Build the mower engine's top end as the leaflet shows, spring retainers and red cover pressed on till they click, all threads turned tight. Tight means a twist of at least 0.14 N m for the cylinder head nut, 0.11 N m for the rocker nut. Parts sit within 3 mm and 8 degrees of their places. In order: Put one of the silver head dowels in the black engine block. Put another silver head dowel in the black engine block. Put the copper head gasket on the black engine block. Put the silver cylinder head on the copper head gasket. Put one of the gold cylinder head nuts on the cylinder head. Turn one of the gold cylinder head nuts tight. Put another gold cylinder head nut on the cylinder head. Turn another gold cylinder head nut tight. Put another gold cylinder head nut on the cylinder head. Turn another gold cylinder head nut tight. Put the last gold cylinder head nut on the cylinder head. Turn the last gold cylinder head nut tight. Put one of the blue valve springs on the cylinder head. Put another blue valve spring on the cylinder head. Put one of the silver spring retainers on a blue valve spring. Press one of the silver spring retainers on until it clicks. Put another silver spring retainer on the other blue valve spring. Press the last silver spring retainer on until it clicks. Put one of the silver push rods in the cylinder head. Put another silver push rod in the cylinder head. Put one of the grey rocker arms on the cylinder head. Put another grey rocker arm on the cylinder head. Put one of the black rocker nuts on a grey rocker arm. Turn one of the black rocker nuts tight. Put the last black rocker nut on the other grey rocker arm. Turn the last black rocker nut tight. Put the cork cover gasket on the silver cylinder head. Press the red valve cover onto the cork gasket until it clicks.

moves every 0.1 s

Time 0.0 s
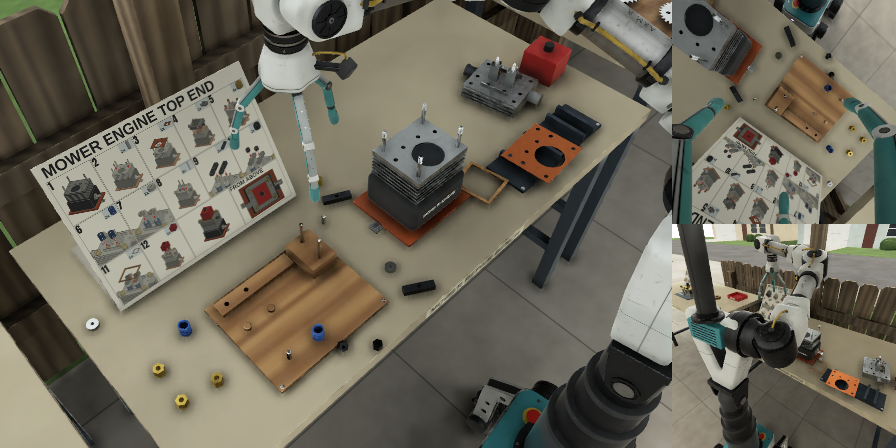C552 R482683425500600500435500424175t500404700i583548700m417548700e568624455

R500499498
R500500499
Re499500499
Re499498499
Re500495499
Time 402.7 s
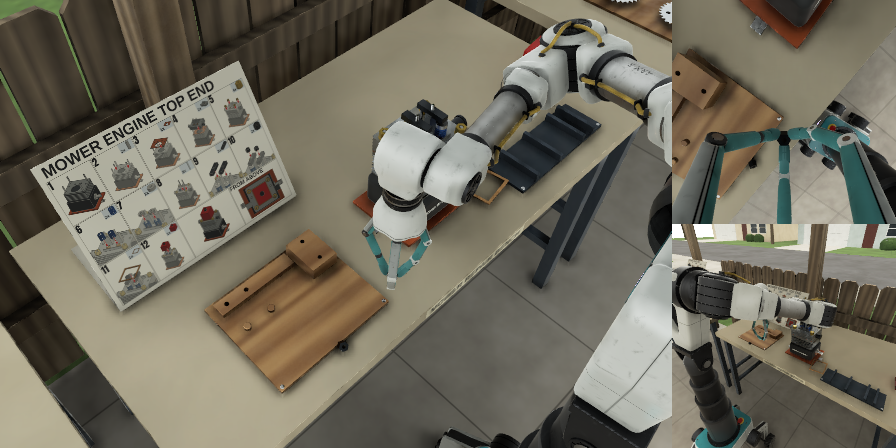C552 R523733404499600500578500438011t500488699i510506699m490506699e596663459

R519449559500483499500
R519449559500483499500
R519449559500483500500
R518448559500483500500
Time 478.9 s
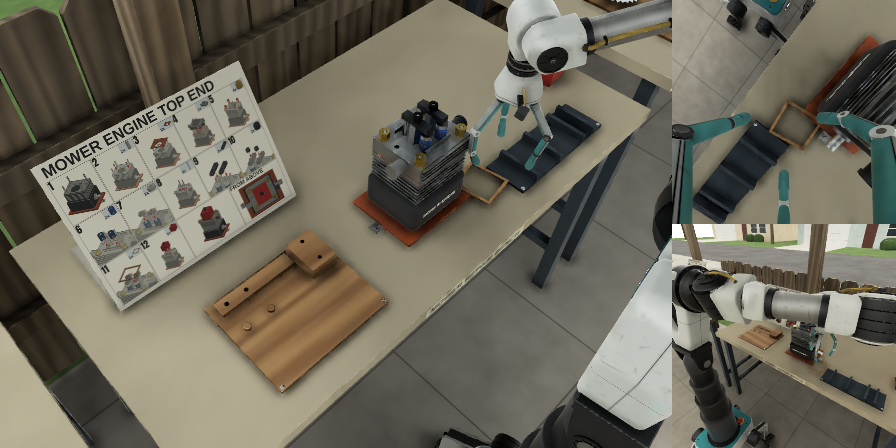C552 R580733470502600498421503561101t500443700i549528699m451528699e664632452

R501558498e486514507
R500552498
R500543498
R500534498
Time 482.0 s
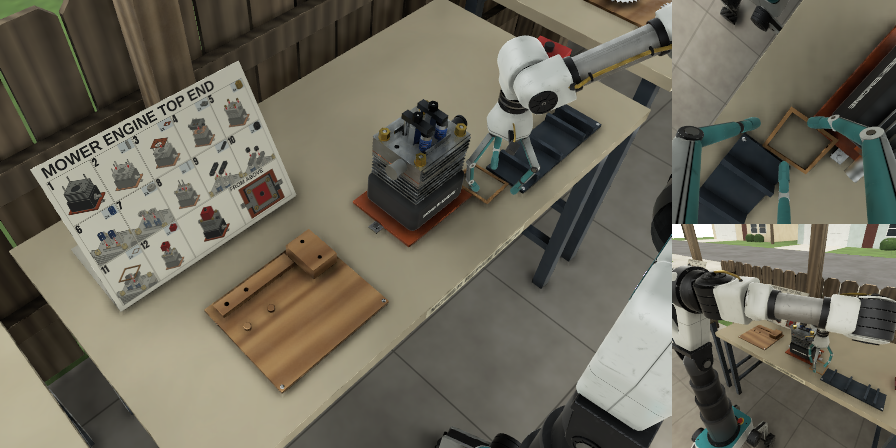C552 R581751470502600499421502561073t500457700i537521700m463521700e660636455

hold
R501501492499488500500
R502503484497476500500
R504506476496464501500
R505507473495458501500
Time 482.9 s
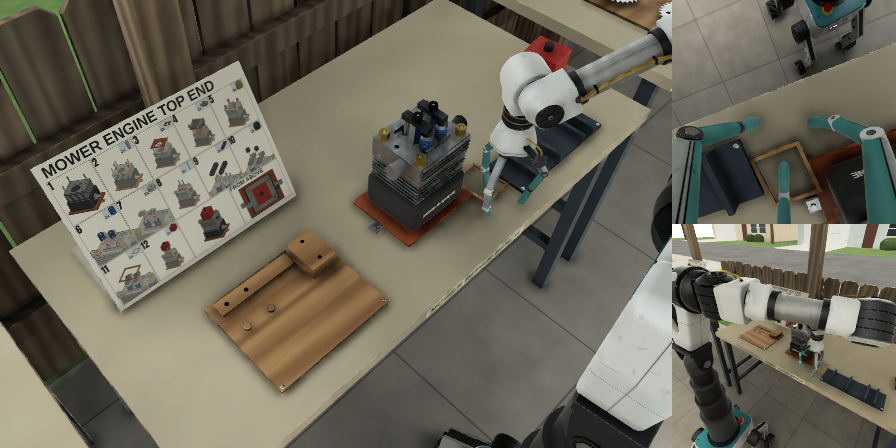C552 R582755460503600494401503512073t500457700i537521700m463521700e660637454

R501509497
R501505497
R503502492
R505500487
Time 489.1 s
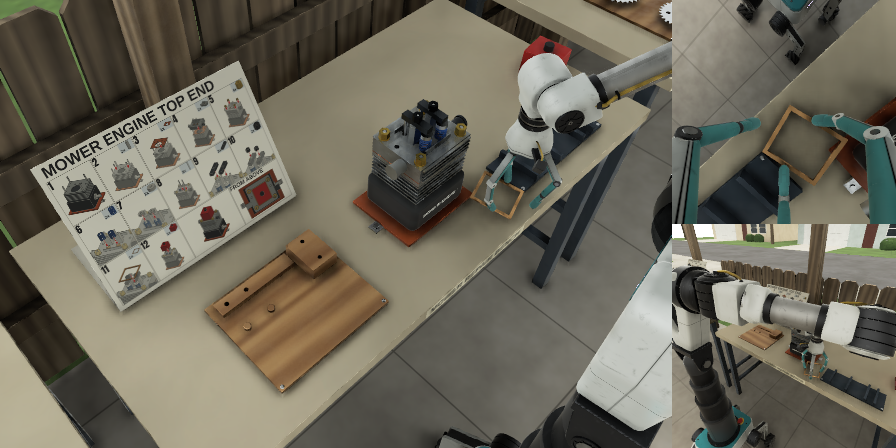C552 R588753460502600499413502549082t500457699i543525700m457525700e668638450

R499487499i481495498
R499474499i480494497m520494497
R497459499500501500500i479494497m521494497
R495447498i478494497m522494497
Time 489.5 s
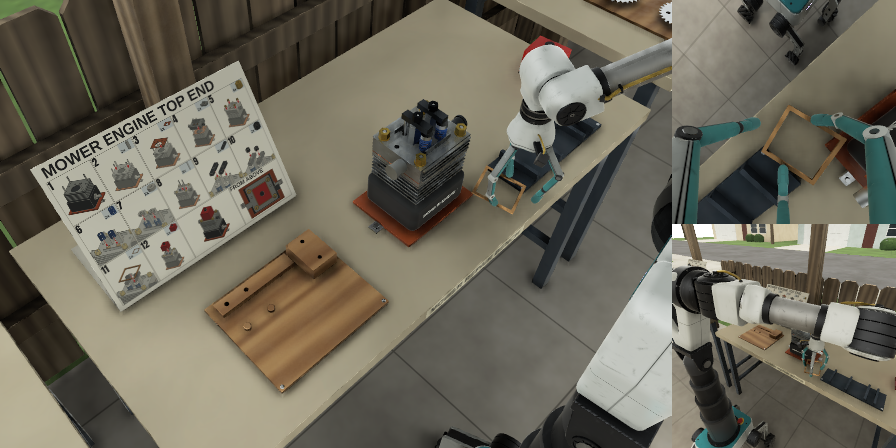C552 R588747460502600499413502550081t500457699i543523700m457523700e670637448

R494439499499501499500i477494497m523495497
R493435498499501499500i476494496m524494496
R493434498i475494496m525494496
R492434498499502499500i474495496m526494496
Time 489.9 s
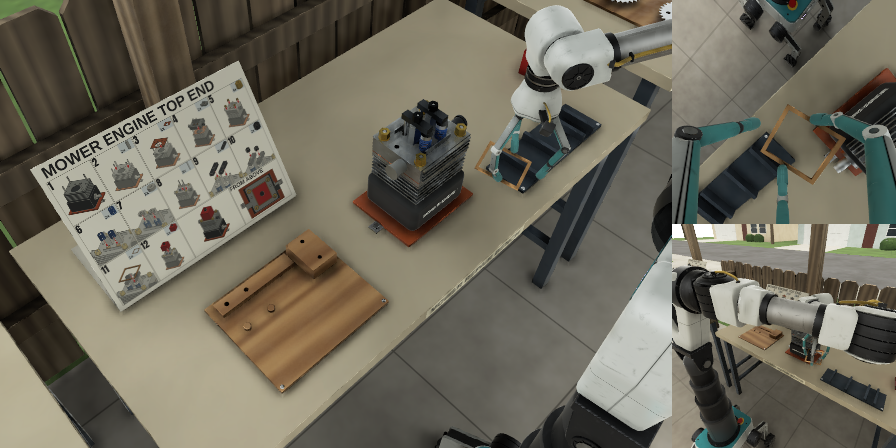C552 R586728460502600499414503551080t500457699i543522700m457522700e673635446

R488436499499503499500i473495496m527495496
R482437499498504498500i472495495m528495495
R474440500497505497500i471495495m529495495e475486517
R466444500497506496500i469495495m530495495
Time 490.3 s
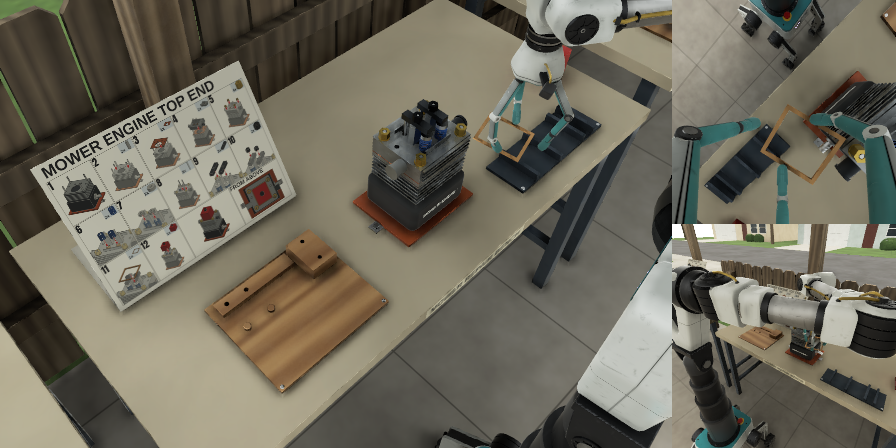C552 R581709460503600497416504554080t500457699i543522700m457522700e669633449

R459449500497508496500m531495495
R452455500496509496500i467495494m532494494e448477526
R446464499496510495500m533494494e440475526
R441472500496511495500i465494494m534494494e435476524
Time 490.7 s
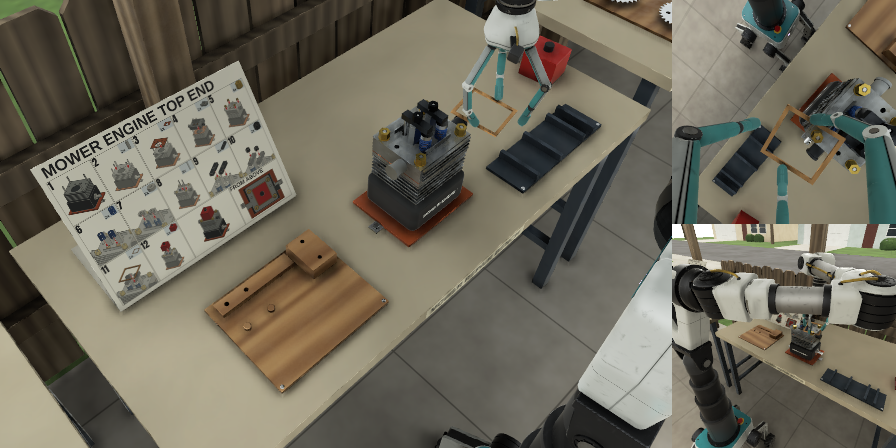C552 R568694460507599493421510561080t500457699i543522700m457522700e654626457

R438482500496512494500m535494494e431480521
R438489500496512494500i464494493m536494493e430484517
R447498500497511495500i463494493m537494493e440490512
R459507499498508496500i462494493m538494493e456495507
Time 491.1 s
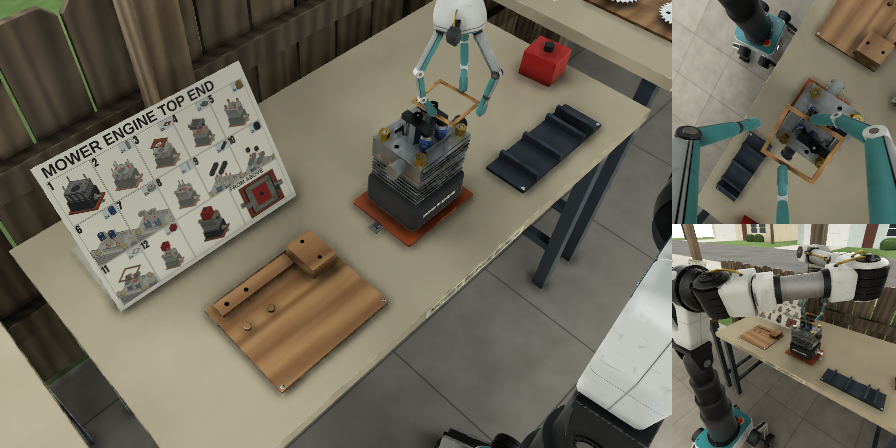C552 R549690460513598487430518569080t500457699i543522700m457522700e631620463

R475516499499505498500i461494492m539494492
R488522499i460494492m540494492
R496527499i459494492m541494492
R499530499i458494491m542493491
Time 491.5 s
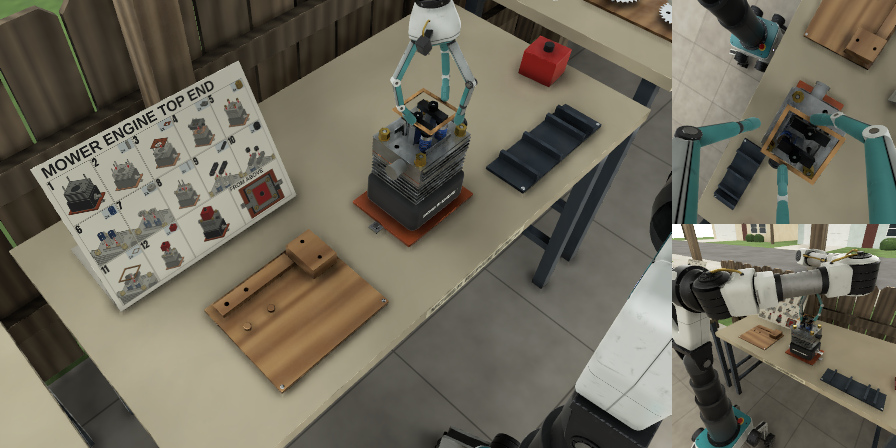C552 R543696460515598485434521572080t500457699i543522700m457522700e624621464

R500531498i457493491m543493491
R500529498i456493490m544493490
R500521498i455493490m545493490
Ri454493490m546493490
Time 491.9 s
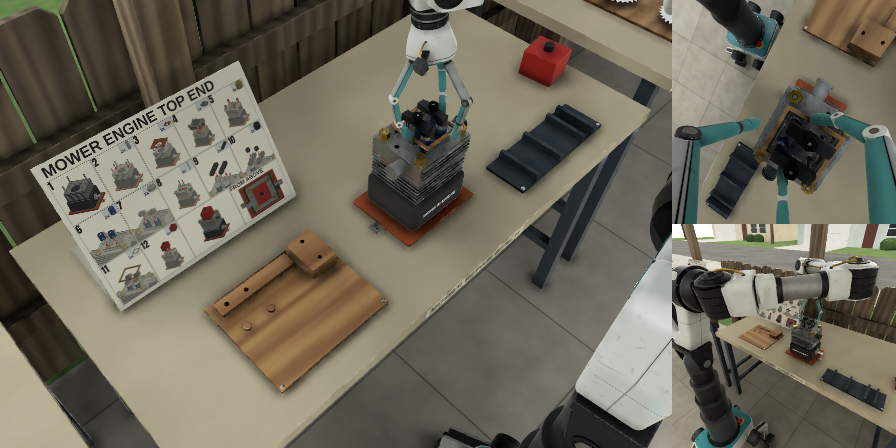C552 R543705460514598485434521572080t500457699i543522700m457522700e624624465

Ri453493490
Ri452493490m547493490
Rm548493489
Ri452494489m548494489
hold
R500500499500500501500i451494489
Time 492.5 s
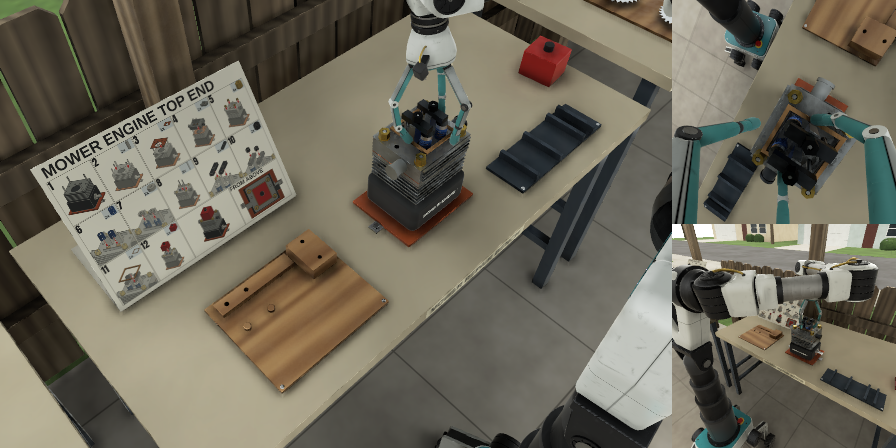C552 R543707460514598485434520572080t500457699i543523700m457523700e624625465

R500501500m549494489
R500502500500501501500i451494489
Rm549495489
R500502498i451494489
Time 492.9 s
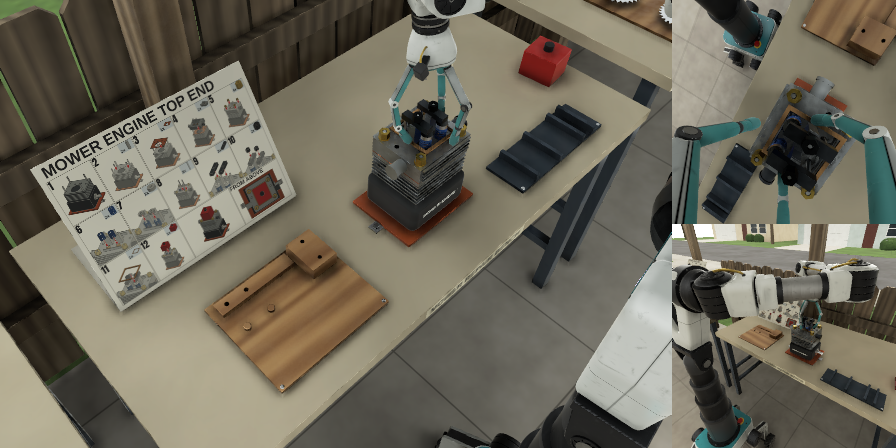C552 R543707461513598485434520573081t500457699i543524700m457523700e625625465

R500504498
R500505498
R500506498m549494489
Ri450494489
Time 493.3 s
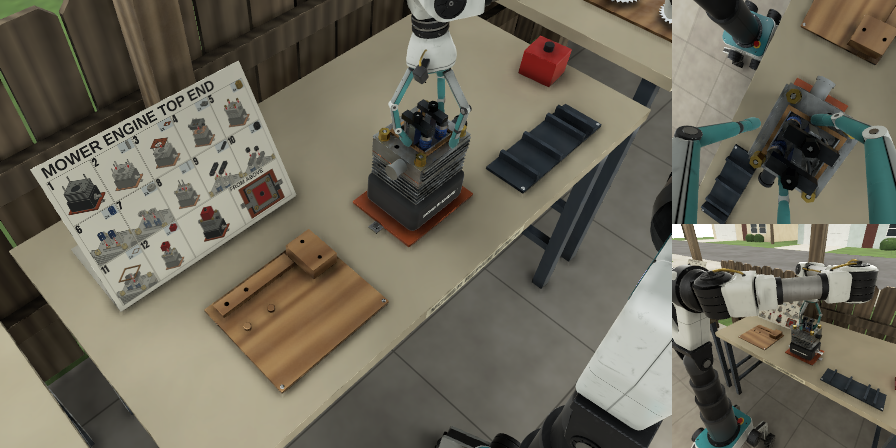C552 R543709461513598485434520573081t500457699i543523700m457524700e624626465

R499502499i450495489
hold
hold
Rt500494500i454498490m546497490
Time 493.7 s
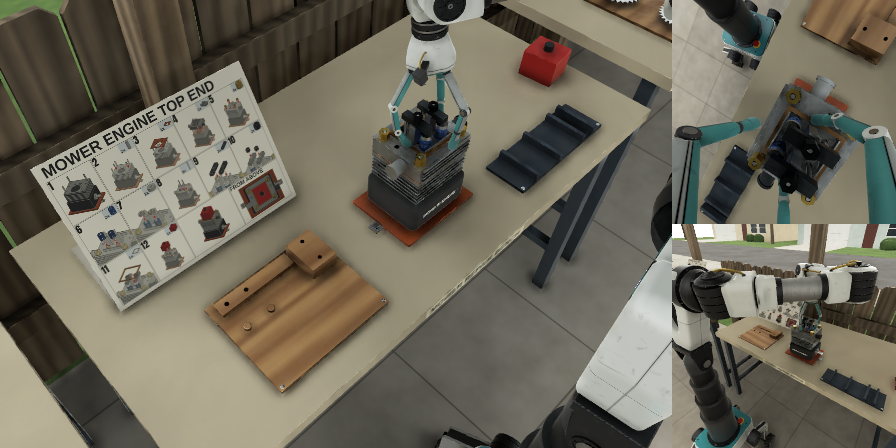C552 R543710460513598485434520573081t500457699i543523700m457524700e624626465

Rt500489501i459501492m541500492
Rt500486500i464504493m536503493
Ri465505494m535504494
Ri467505494m533504494
